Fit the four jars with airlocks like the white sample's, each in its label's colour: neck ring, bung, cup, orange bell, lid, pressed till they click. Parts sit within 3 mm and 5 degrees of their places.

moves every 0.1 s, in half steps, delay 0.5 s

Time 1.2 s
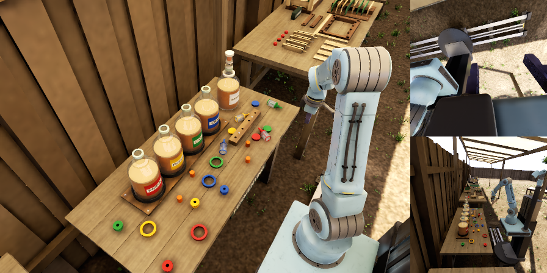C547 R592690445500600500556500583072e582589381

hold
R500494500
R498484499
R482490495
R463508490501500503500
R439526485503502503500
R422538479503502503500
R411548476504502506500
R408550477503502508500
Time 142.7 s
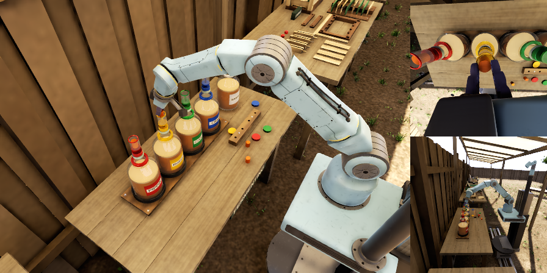C547 R451674442468594514539500592020e536595402

hold
R500500500500500500510
hold
hold
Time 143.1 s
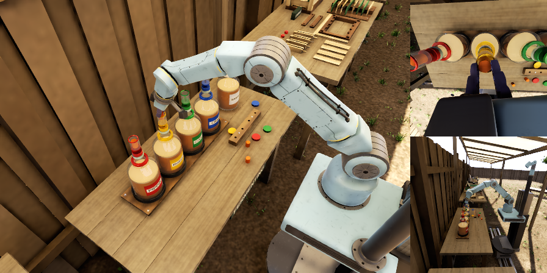C547 R451676442468594514539500592020e535596403

hold
hold
R500500500500500500492
hold
hold
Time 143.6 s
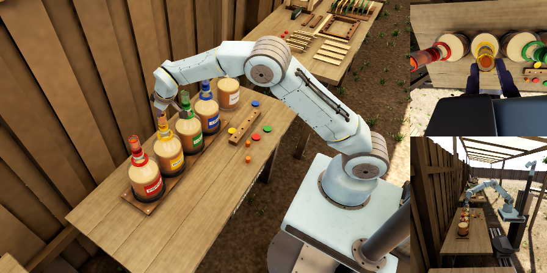C547 R451676442468594514539500592031e535596403

hold
R500496500500500500509
R501492498
R508488497
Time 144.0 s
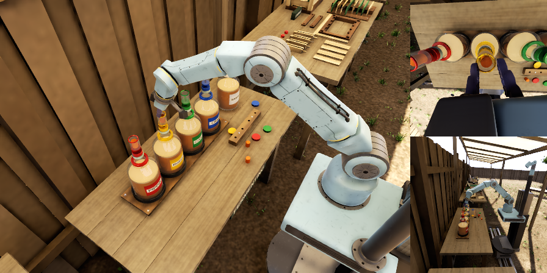C547 R451676442468594514539500592028e535596403

R519488495
R542494497500502500500
R564508501500504500503
R583524506500506500500
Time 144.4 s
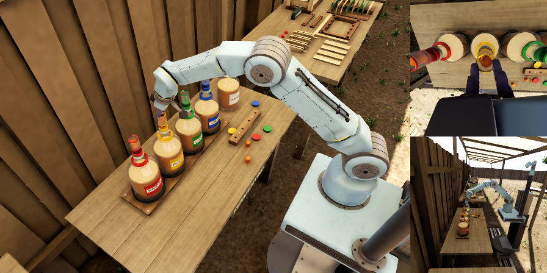C547 R451676442468594514539500592023e535596403

R598540508500508500500
R600550508500508500500
R598556508498508499500
R591560507498510499500
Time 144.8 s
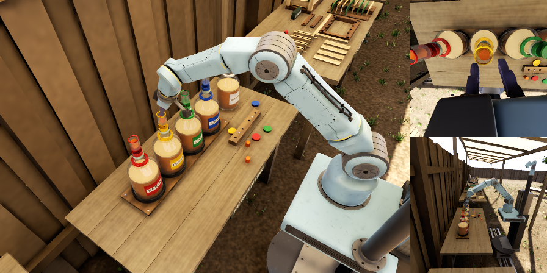C547 R456674441468594514539500592032e539591402

R591564507501512498500
R588568506501512498500
R587572508500512500500
R584576509500512500500
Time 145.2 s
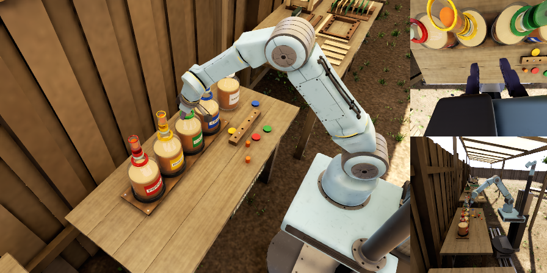C547 R475681443469594516544500590035e548584403

R581578508500512500500
R577580506500510500500
R574580507500510500500
R573584507500510500500
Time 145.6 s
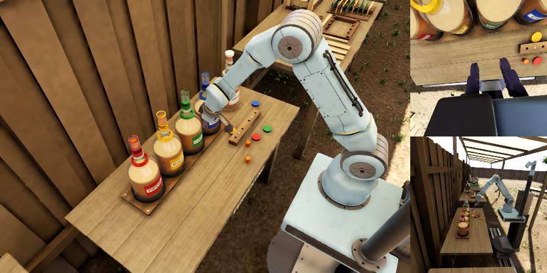C547 R495695444471594518551500586035e552582408

R571586506500510500500
R568586507500510500500
R564586506500510500500
R558582505500508500500
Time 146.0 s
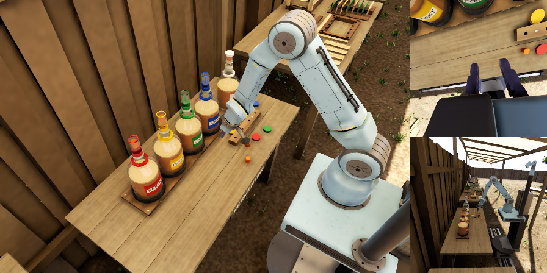C547 R512712446472594520559500581035e552588421

R548572503501506498500
R529552503e502556539
R513534501e504538527
R506516502e502518511
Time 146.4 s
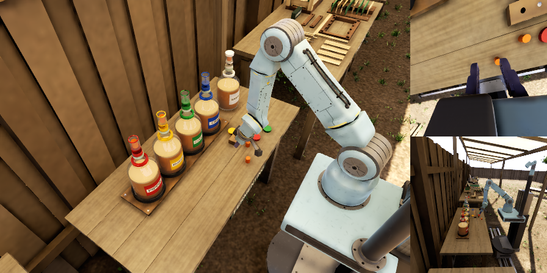C547 R528731448473594522565500576035e551601437

Re496504499
R500500500
hold
R500502500
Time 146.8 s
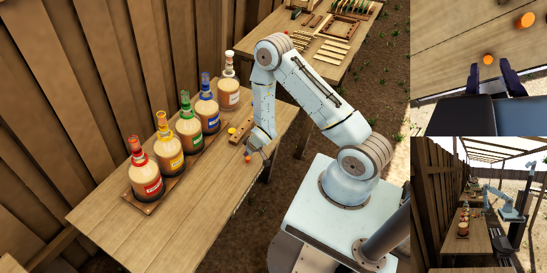C547 R538746449475594524568500573035e550617449

R500514500
R499530502
R499536502
R502532501499500502483
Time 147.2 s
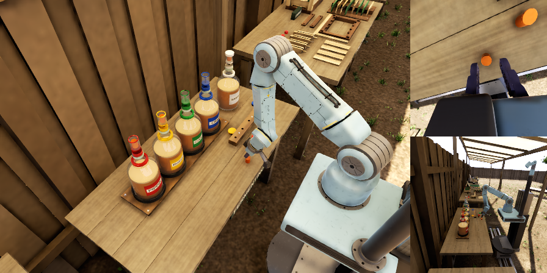C547 R539748449475594524568500573035e550620450

R504518501
hold
R501500503
R501500503500500500494
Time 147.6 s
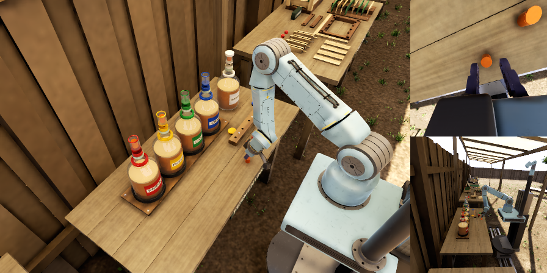C547 R539752449475594524568499573035e549623451

hold
R500496500
R498480499
R498460499
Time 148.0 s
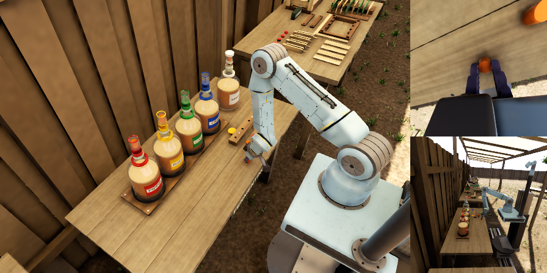C547 R539756450474594523568500573021e549628453

R491434501
R483414506498498499500
R475400510
R467400513500496500500
